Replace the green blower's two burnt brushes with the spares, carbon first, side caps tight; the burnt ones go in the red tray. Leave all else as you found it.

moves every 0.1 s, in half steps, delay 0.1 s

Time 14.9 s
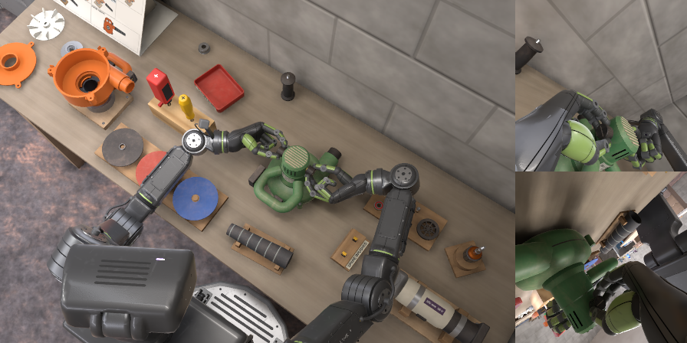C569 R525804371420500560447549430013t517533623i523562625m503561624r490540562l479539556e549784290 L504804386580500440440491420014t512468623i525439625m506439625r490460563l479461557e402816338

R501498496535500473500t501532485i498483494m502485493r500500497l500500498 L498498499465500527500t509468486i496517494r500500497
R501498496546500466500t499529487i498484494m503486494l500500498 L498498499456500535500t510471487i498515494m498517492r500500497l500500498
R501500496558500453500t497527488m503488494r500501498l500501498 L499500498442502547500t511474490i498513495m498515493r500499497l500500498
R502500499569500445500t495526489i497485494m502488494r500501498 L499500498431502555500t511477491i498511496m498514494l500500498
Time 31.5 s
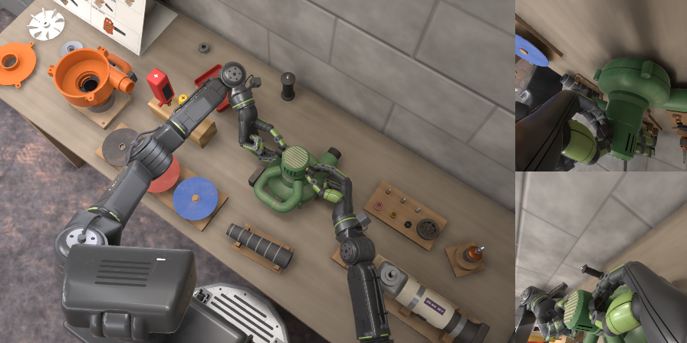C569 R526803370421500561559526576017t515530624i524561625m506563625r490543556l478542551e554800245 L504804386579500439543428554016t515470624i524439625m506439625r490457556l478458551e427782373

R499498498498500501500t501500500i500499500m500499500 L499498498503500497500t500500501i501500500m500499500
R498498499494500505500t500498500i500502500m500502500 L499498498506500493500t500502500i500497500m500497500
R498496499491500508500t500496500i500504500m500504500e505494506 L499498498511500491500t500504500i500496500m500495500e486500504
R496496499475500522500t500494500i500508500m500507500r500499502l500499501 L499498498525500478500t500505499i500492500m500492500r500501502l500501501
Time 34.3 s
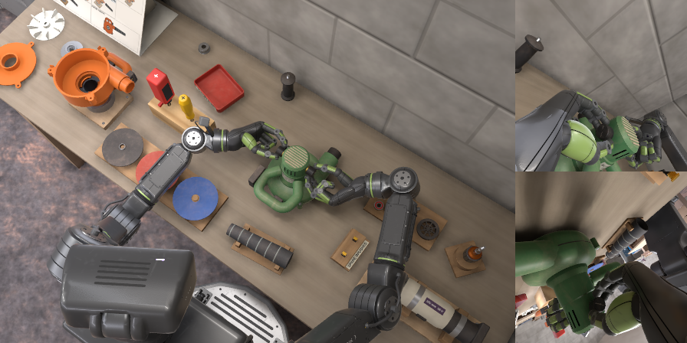C569 R526804370421500561450558436019t516529625i524562625m506563626r490540566l479539559e553784284 L504804386579500439439490422020t515472624i524436625m506436625r490460566l479461559e400814341

R501498498566500447500t502525491i499490497m499488495l501500497 L499496498434500553500t502478493i498511497m499510496l501500497
R501498496574500441500t501525490i499489496m500487494r500500497 L498498499428500560500t503476491i498512496m499510496r500500497
R501498496577500438500t501526489i498489496m500486494r500500497l501501498 L500498500425500563500t503474490i498514496m499512496r500500497l501499498
R501498496578500436500t500525490i498489496m500487494l500500498e510522426 L500500500422500564500t503473489i498515495m500512495l501500498
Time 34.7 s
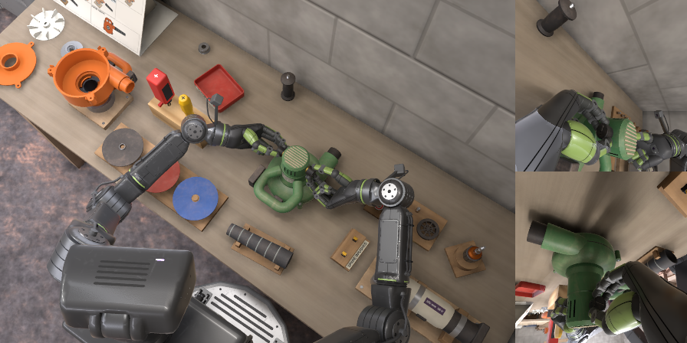C569 R526804370421500562478593472015t517532624i524561624m505562625r490540563l479540556e558788272 L504804386579500438452437439016t515468623i523437625m506438624r490460563l479461557e396807353

R501498496577500438500t500523491i498491497m500488495r500500497l500500498 L498500499423500562500t504470487i498516494m500513494r500500497l500500498
R501498496577498438500t499521492m500489495l500500498 L498500499423500562500t504470488i498515495m500512495r500500497l500500498
R501498496577498438500t499519493i498492498m500490496r500501497l500501498 L498498499420500564500t503474490i498513496m500511496l500500498
R501498496577500438500t499518494i499493498l500501498 L498498499422502564500t503477491i499511496m500509496r500499498l500499498
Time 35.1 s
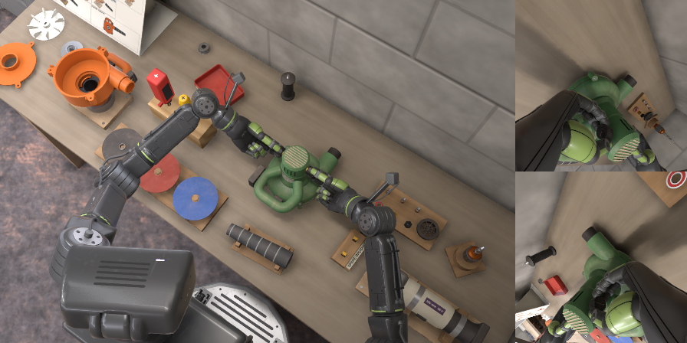C569 R526803370421500561523593529015t517532624i524561624m506562625r490540559l479540554e558794257 L504804386579500439491401488015t515469624i523439625m506439624r490460560l479460554e405796365

R499500496576500441500t499517495m500491497l500501498 L499498498426502559500t503480493i499509497m500507497r500499498l500499498
R499500498571500444500t499516495i499493498r499501498e482522463 L499498498431500555500t502484495i499507498m500506498
R499498498560500453500t498514496i499494498m500492497l500501499e501500477 L497498497440500547500t502487496i499505498m500504498r499499499l500499499e566448518
R499500498533502474500t499513496i499495499r500501499 L497498497467500526500t502489497l500499499
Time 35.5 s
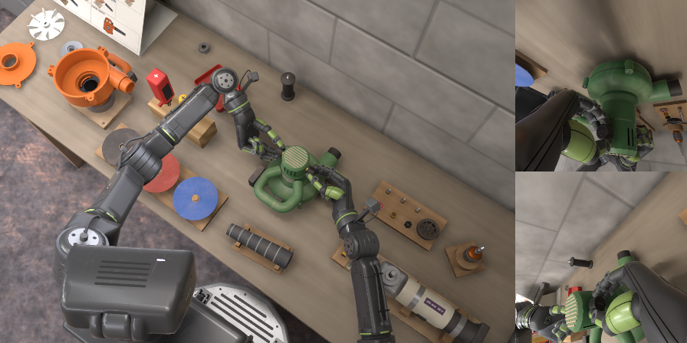C569 R526803370421500561554546570016t516531624i524561625m506563625r490541557l478541552e554800246 L504804387579500439533415542016t514469624i524439625m506438625r490459557l479459552e421786372

Rt499512496m500492497r500502499 Lt502490497i499505498m500503498r499499499
Ri499496499m500494497 Lt503488496m500505498r500498499
R499498498500500500500t499511497i499497499 L499498498500502500500t503483495i498507498m499506498
Rt498508498i499498499m500496498 L499498498t503480493i498509497m499508497
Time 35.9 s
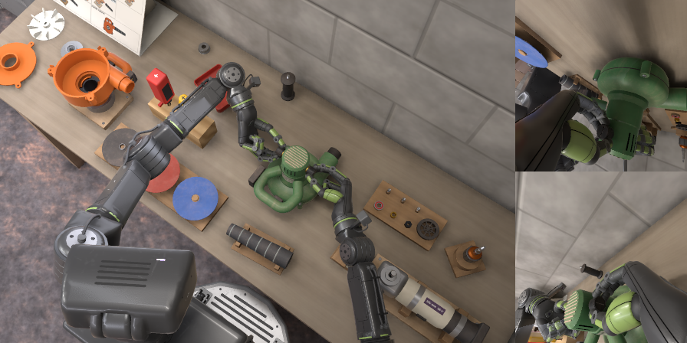C569 R526803370421500562559529575016t516531624i524561625m506563625r490543556l478542551e554800245 L504804386579500439542426554017t515470624i524438625m507438624r490458556l478458551e425782373

Rt498509497i499497499m500494498 L497498497500500500500t503477493i498510497m499509497
Rt499513496i499495498m500493497 L497498497
Rt499516495i499494498m500492497 Lt502478493m500507497
Rt499511497i499496499m500494498 Lt501486496i499507498m500505498
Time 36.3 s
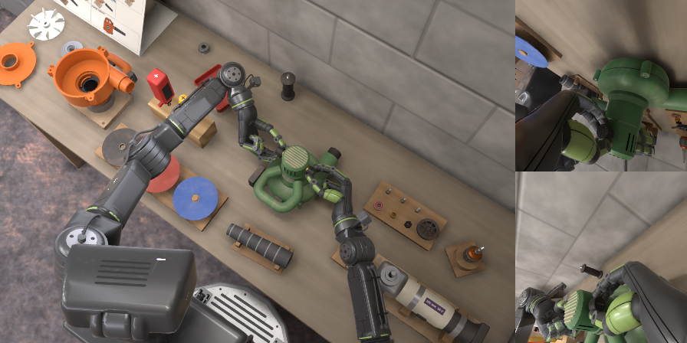C569 R526803370421500562559529575016t515531624i523561625m506563625r490543556l478542551e554799245 L504804386579500439542427554015t515469624i523438625m506439625r490457556l478458551e425781373

R501498498498500501500t500502500i500499500m500499500 L499498498502500499500t500497499i500502499m500501499
R501498498495500503500t500498500i500502500m500502500 L499498498506500495500t500502500i500499500m500499500
R498498499492500506500t500496500i500504500m500504500 L499498498509500492500t500504500i500496500m500497500
R498498499481500515500t500494500i500507500m500507500r500499501l500500501 L499498498520500483500t500506500i500494500m500493500r500500501l500500501
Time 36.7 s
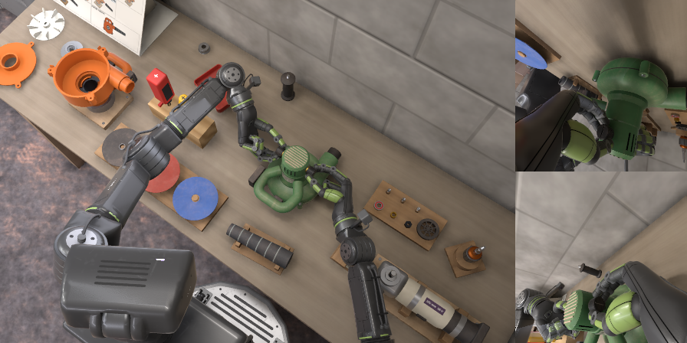C569 R526803370421500562559532575020t516529624i524562625m507564626r490543556l478542551e554799245 L504804386579500439541425552019t515471624i524437625m506438625r490457556l478458551e425782373

R498498499456500537500t499494500i500506500r500498504l501498503e511488518 L498498499544500463500t500506500i500494500m500492500r500502504l500502504
R498496499434500553500t500497500m500503500l500499503 L498498499566500447500t500503500r500501503l500501503
R501496498426502559500r500498506l501498505 L498498499577500438500r500502506l501502505
R501498498423502560500r500500504l500499503 L498498499578500436500r500501505l500500503
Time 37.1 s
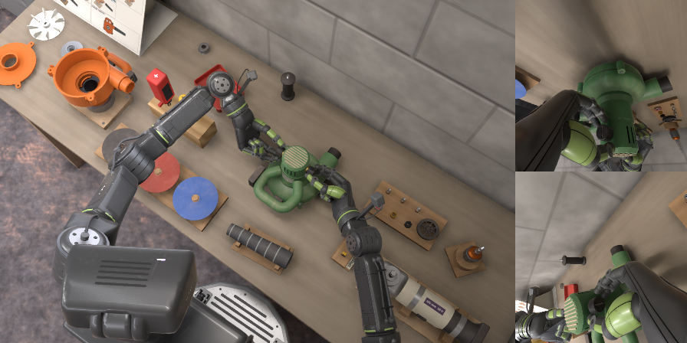C569 R526803370421500561543571555031t515523624i523569625m507570626r490541559l478541554e556797248 L504804386579500439515403519031t515477624i524431625m506430625r490459559l478460554e414788371

R498500499423500562500r500500503 L498498499577500438500r500500504l500500503
R498498499423500562500r500500502l500500502 L499498498577500438500r500500502l500500502
R498498499423500562500r500500502 L499498498577500438500r500500502
R499500498425498561500r500500502 L499498498575500437500
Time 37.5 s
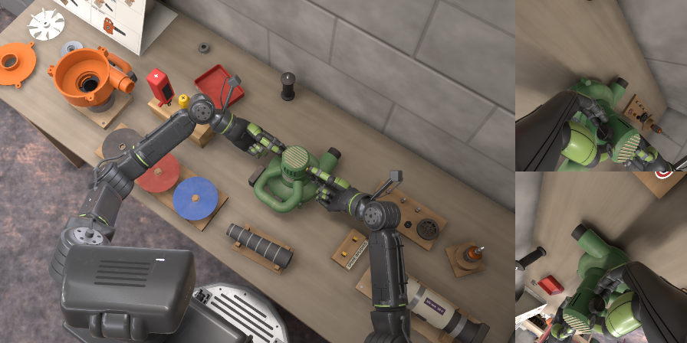C569 R526803370422500562502600503031t515523624i523569625m507570626r490541563l478539557e559791261 L504804386579500438470413462031t515476624i524431625m506430625r490459564l478460558e399798363

R499500498428498558500r500500502l501500502 L501496498573500438500r500500502l501500501
R499500498429500556500 L501498498572498442500
R499500498432500553500 L501498498569498444500
R499500498436500552500 L501498498566500447500l500501501e547546433
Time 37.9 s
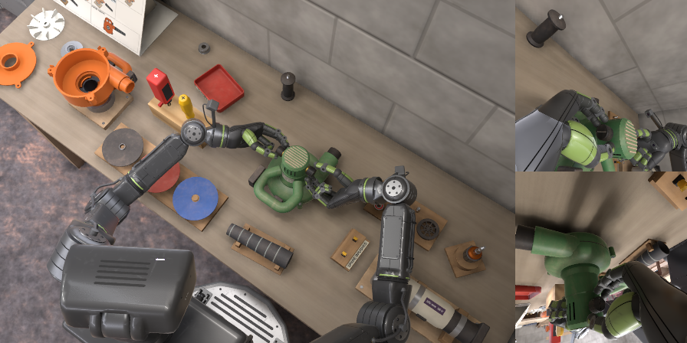C569 R526804370421500562462579452031t515523624i523569625m507570626r490541566l479539559e557786276 L504804386579500438442464426031t515476624i524431625m506430625r490459566l479460559e395809350

R499498498455500539500 L499498498549498461500
R499500498480500517500 L499500498522498482500e531516472
L499498498506500495500
hold
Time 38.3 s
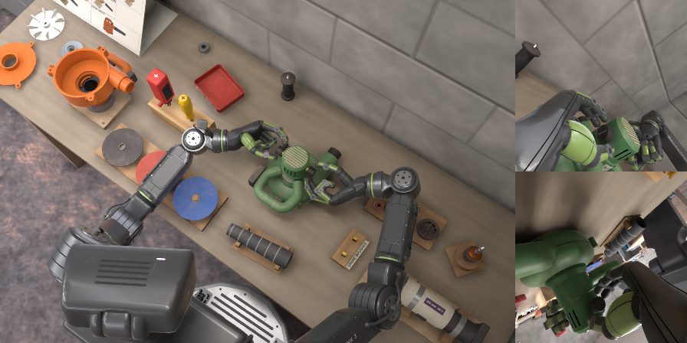C569 R526804370421500562448553433031t515523624i523569625m507570626r490541566l479539560e553784285 L504804387579500439439500421031t515476624i524431625m506430625r490459566l478461560e402816339

R499498498t500501500m500498500 Lt500499500
R499498498501500498500t500505500i500497501m500494500 Lt500495500i500504500m501504500
R499496498503500497500 L501496496497502503500
Rt500504500i500496500m500494500 Lt500495500i500504500
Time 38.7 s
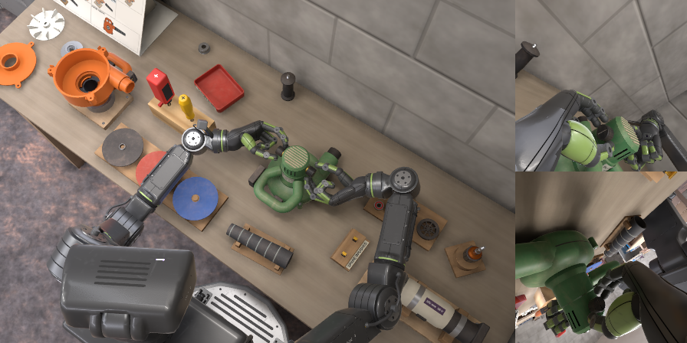C569 R526804370421500562448554434027t515526624i524568626m507566626r490541566l479539560e553784285 L504804387579500439439499421027t515474624i524432625m506432625r490459566l478461560e403816339

R498498499503500497500t500504500i500494500 L501496498497500503500t500496500i500504500m500504500
R498498499506500493500t500504500 L499498498494500507500t500496500i500504500m500504500
R499498498511500491500t499500500i500499500 L499498498489500509500t500501500m500504501
R499498498527500479500t501512497i499495498m499492497r500500499l500500499e518500476 L498498499475500520500t500496499i500501500m500501500
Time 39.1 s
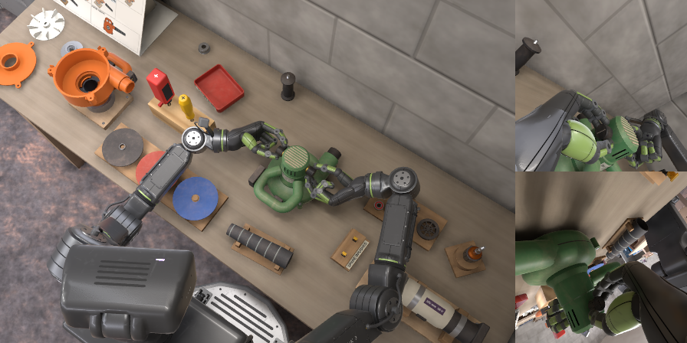C569 R526804370421500562450558436019t515529625i524563626m507563626r490541566l479539560e553784284 L504804386579500438438493421019t515471625i524437625m507436625r490459566l478461560e402815340

R500498500547500462500t502522492i498491496m499488494r500500497l500500497 L500498500454500536500t501486495i499505498m499505497r500500497l500499498
R501498498561500449500m499489495 L499498498439500551500t502476491i498509496m499508495l501500497
R501498498569500444500i499490497m500488495r500500497 L498498499428500558500t503476492i498510497m499508496r500500497l501499497
R501498498575498439500t500521493r500500497l501501498 L499500502423500562500t504476491i498511496m500510496r500500497l501499497
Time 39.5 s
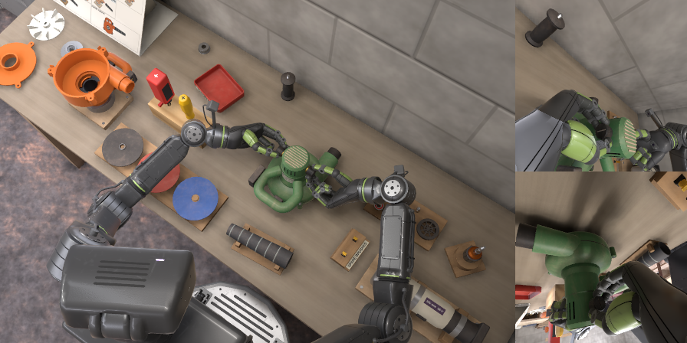C569 R526804370421500562472589463015t517531624i523562625m506562625r490541563l479540557e558785276 L504804386579500438446450432016t515468623i524437625m506437624r490460564l479461557e396810348

R501498498577498438500l501501498 L499500502422500564500t504473489i498514495m500512495r500500497
R501498498577500440500t500520493i499491497r500500497l501501498 L498500501422500564500t504474489i498513495m500511495r500500497l500500498
R501498498577500440500t500518494i499493497m499490496r500500497l500500498 L498500499422500566500t503475490i498512496m500509496r500500497l500500498
R501498498577500440500t499516495i499494498m499491497l500500498 L498502499422500564500t503477491i498511496l500500498
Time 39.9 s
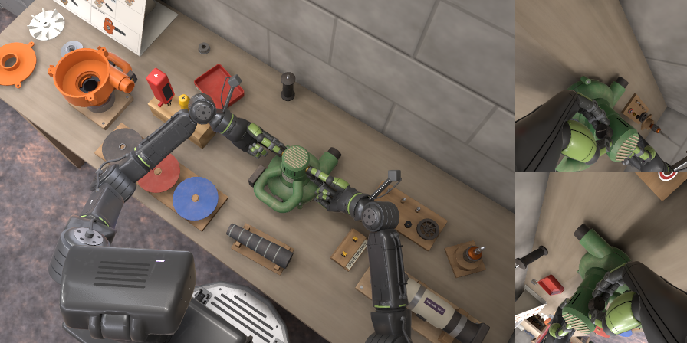C569 R526804370421500561516597520015t516531624i524561625m507561625r490541560l479541555e560790261 L504804386579500439482405477015t515468624i524438625m506438624r490460560l479460555e401799362

R501498498577500438500t499514495i499495498m499492497r500501497l500500498 L496502499422502564500t503478492i498510497m500508497r500499497l500499498
R501498498574500441500t499514496i499495499m500492497l500501498 L496500499423502560500t503480493i499509497m499507497l500499498
R499498498563500450500t499513496 L497500497436502552500i499508497
R499498498554500460500t499514496r499501499l500501499e494508479 L497500497447500543500t503482494m499506497r499499498l500499499
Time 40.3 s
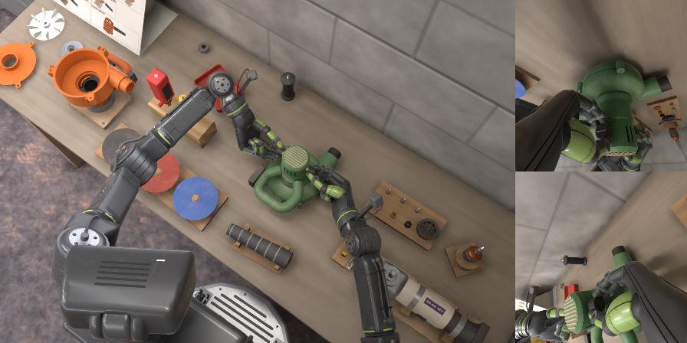C569 R526803370421501561551557565016t516531624i524561625m506561625r490541557l479541552e556798248 L504804387579500439525408532016t515468624i524438625m506437624r490459557l478459552e416789371

R496498499546498466500t499513496 L495500496453500538500t503483494l500499499e553460512
R498498499530500478500e513488498 L495498496470502524500r499499499
Rt498512496m500492497r500501499 L495498496487502509500t503481494r500499499
Rt498508498i499497499m500495498l500500499 Lt503479493i498509497m500508497
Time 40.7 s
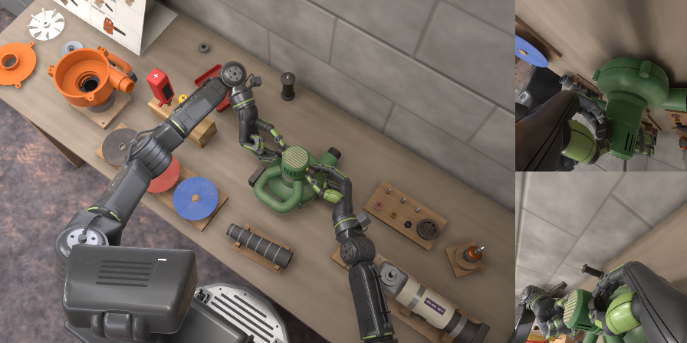C569 R526803370421500561559525577016t516530624i524561625m506562626r490542556l478542551e556798245 L504804387579501438543428554016t515468624i524438625m505438624r490458556l478458551e426781373

Ri499498499 Lt503478492i498510497
R499498498500500500500
hold
L497498497500500500500
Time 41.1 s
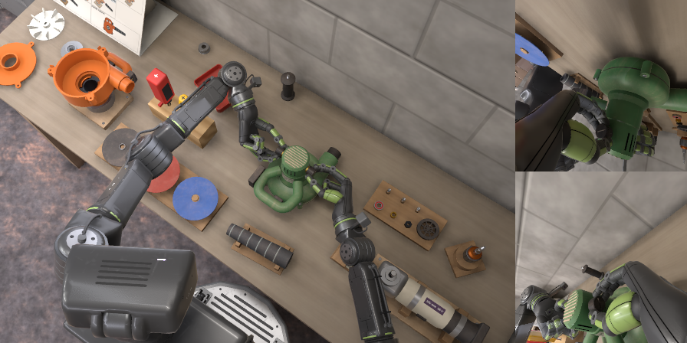C569 R526803370421500561559525577017t516530624i523562625m506562626r490543556l478542551e556797245 L504804387579501439543428555015t515468624i524438625m505438624r490457556l478458551e426781373

hold
hold
hold
R498498499498500501500t499506499m500496499 L497500497501500496500t502486496i499507498m500505498
R498498499495500503500t500501500i500499500m500499500 L495500496504500495500t500497499i500502499m500501499
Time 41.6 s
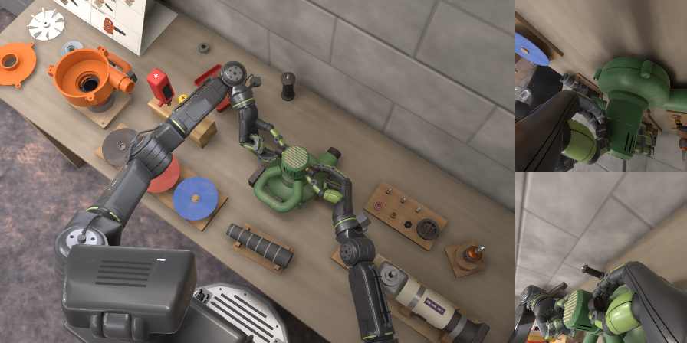C569 R526803370421500561559525577017t516530624i523562625m506562626r490543556l478542551e556797245 L504804387579501439543428555015t515468624i524438625m505438624r490457556l478458551e426781373

R499498498492500506500t500499500i500502500m500502500 L495500496507502492500t500501500i500498500m500498500
R496498499486500511500t500497500i500504500m500504500 L497500497515502486500t500503500i500496500m500496500
R496496499464500529500t500494499i500507500m500508499r500500501l500500501 L499498498536500469500t500505500i500494501m500494501r500500501l500500501
R498496499442502547500i500506500r500499504l500499504 L499498498559500451500t500505500r500500503l500502504
